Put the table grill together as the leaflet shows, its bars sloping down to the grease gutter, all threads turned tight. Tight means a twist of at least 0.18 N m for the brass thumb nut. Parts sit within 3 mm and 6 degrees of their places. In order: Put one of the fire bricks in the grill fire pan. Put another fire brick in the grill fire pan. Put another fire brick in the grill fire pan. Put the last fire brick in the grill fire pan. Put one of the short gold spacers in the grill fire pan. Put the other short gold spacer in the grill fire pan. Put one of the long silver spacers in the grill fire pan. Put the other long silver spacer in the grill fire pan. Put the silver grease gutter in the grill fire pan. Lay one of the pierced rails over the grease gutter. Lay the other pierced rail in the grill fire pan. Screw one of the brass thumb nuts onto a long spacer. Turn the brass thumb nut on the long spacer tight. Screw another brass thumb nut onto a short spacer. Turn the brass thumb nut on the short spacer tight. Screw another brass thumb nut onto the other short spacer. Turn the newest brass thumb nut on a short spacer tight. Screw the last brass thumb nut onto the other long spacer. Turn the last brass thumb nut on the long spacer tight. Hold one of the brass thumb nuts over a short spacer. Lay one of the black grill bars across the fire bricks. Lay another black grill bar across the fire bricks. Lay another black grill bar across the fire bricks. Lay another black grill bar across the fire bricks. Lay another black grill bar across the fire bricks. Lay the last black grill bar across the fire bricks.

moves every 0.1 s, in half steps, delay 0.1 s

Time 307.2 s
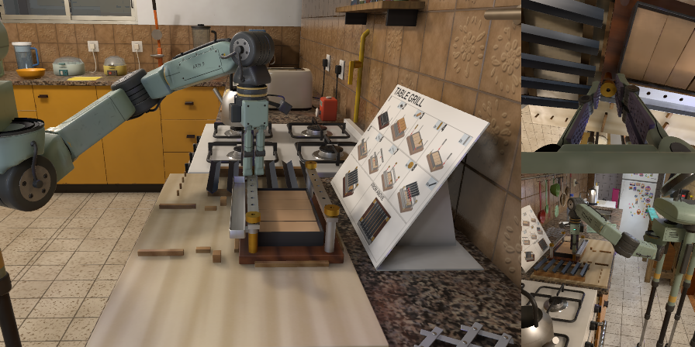C520 R497573474501600500515500401024e425542519

hold
hold
hold
R502500501500524500500
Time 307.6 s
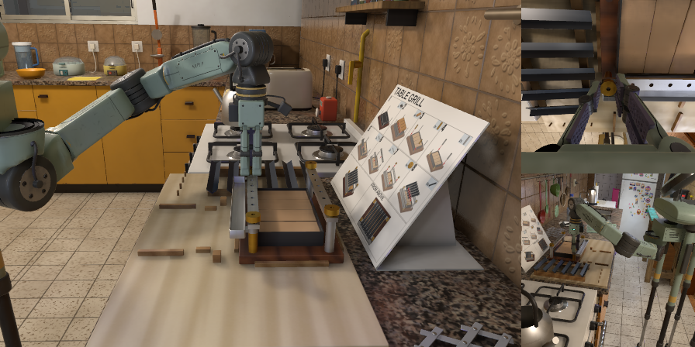C520 R497573474500600500503500400023e424542520

R502500501500544500500e506510501
R500500500500536500500
R500500500500516500500
hold
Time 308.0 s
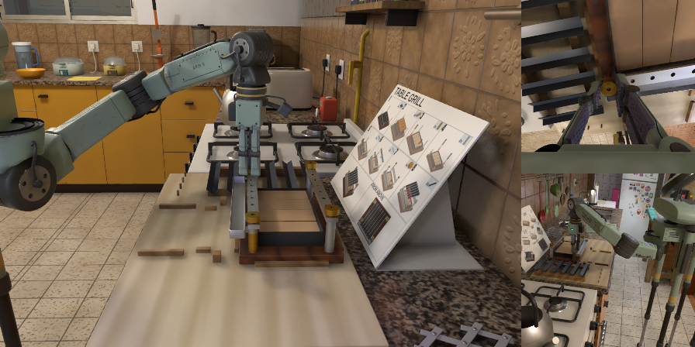C520 R497573474500600500483500401023e425543520

hold
R500500500500524500500
R500500500500544500500
R500500500500536500500
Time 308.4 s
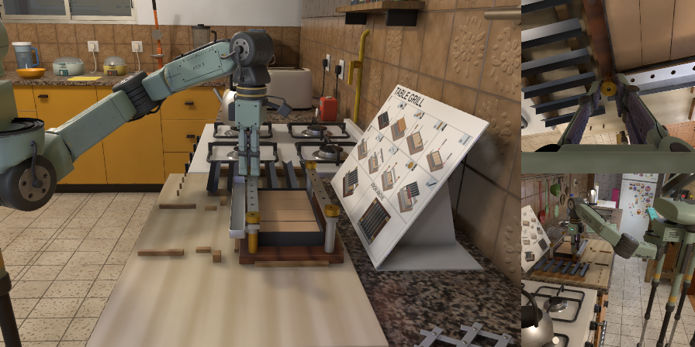C520 R497573474500600500473500404024e426545520

hold
hold
R500500500500502500510
Re498494499
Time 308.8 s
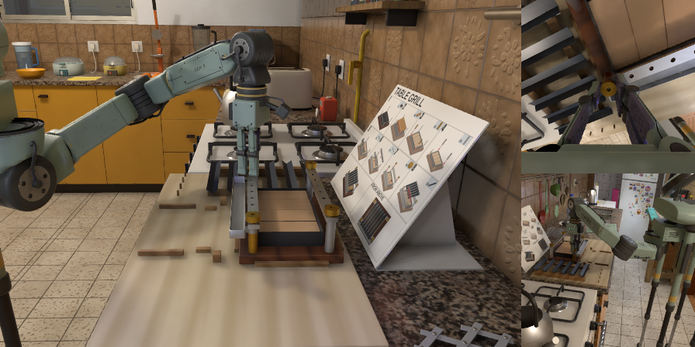C520 R497573474500600500463500407023e427546520

hold
hold
hold
hold
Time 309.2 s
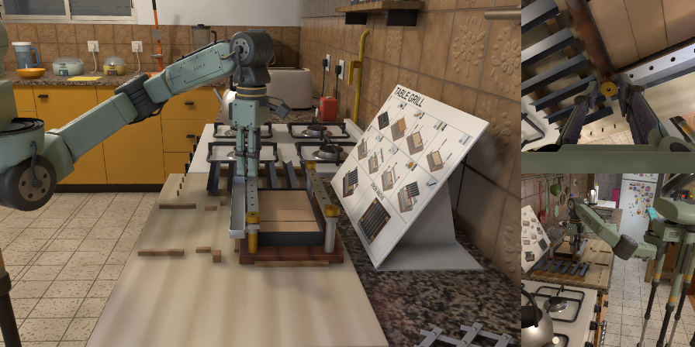C520 R497573474500600500462500408033e426545520

R500500500500494500500
R500500500500462500500
R500500500500428500500e488478498
R497500501500408500500
R498498499500406500500e484468496
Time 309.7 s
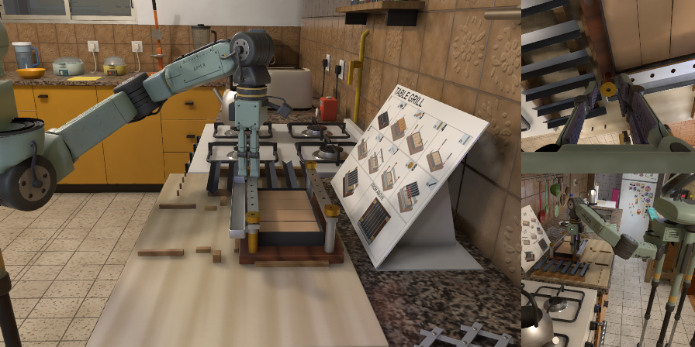C520 R497574474500600500495500400033e425542519

R500500500500406500500
R500500500500410500500e486468493
R500500500500440500500
R500498500
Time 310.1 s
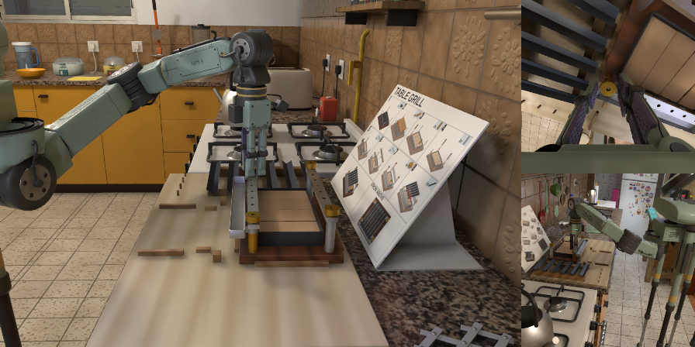C520 R497574474500600501555500417033e422536518

hold
hold
R500500500500500500483
hold
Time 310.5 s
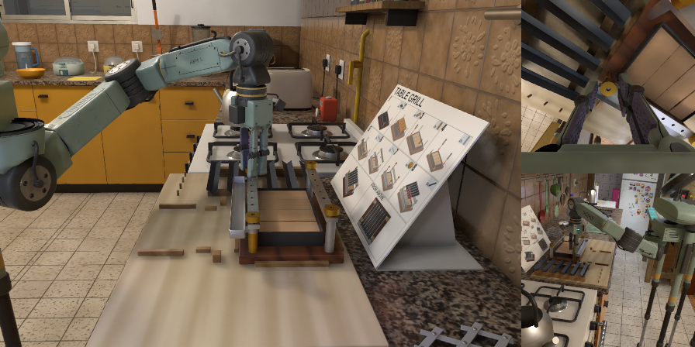C520 R497573474500600501558500419032e422536518

hold
hold
hold
hold
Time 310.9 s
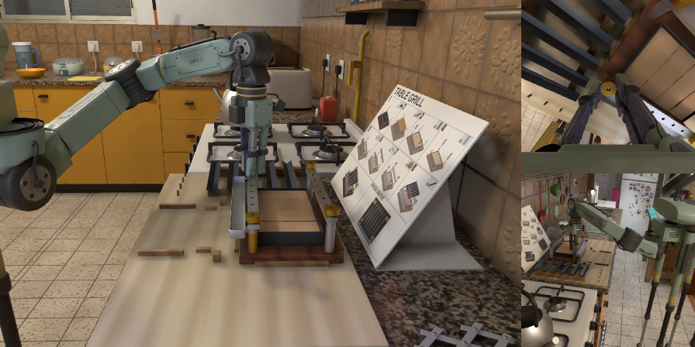C520 R497573474500600501558500419024e422536518

R500500500500500500492
hold
R500500500500514500500
R500500500498540499500e505512503
R500500500498562499500
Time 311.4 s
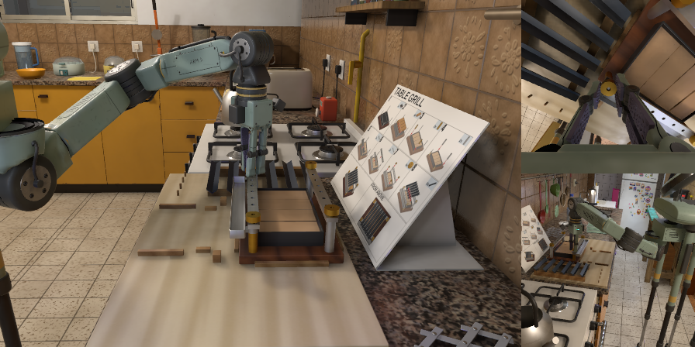C520 R497573474500600501553500415023e422537519

R500500500500570500500e512522504
R500500500500560500500
R498500499499544502500
R497500501499532502500
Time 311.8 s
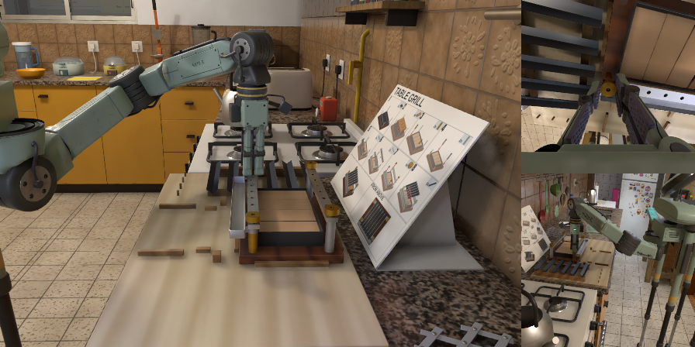C520 R497573474501600500514500401024e424541519

R500500500500490500500e498494499
hold
hold
hold
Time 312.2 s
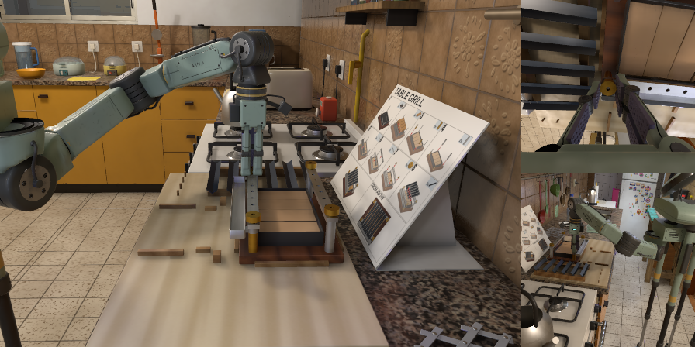C520 R497573474500600500514500401023e424541519

hold
R504500502501506498500
R505500503501514498510
R505500503501514498500
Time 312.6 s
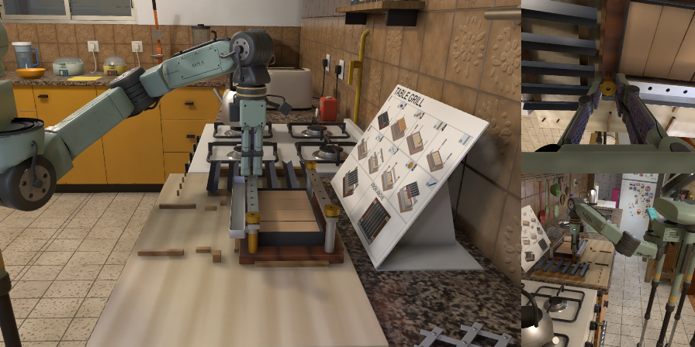C520 R497573474500600500510500400024e424541519

hold
hold
hold
hold
R500500500500492500500
